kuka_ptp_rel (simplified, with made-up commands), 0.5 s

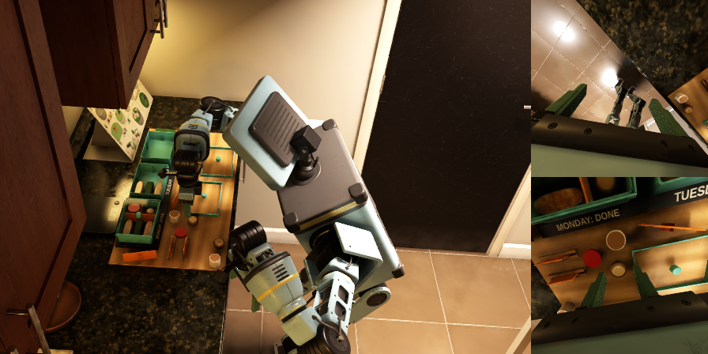R joints 125 35 -86 110 -81 96 87, 458 -132 76, 0 1 -100, -20 -98 -1, 47. L joints 144 69 -78 125 121 -114 83, 343 318 208, 0 0 -100, 35 -94 0, 110. Torso joints 391. Base. Camera 519 1207 1446, -17 -72 -67, -98 18 6

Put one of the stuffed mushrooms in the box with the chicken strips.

R: PTP_REL {A1 -0.75, A2 -0.62, A3 -0.66, A4 1.45, A5 -1.24, A6 -0.76, A7 1.96}
L: PTP_REL {A1 0.00, A2 0.09, A3 0.02, A4 0.04, A5 0.01, A6 -0.01, A7 -0.04}
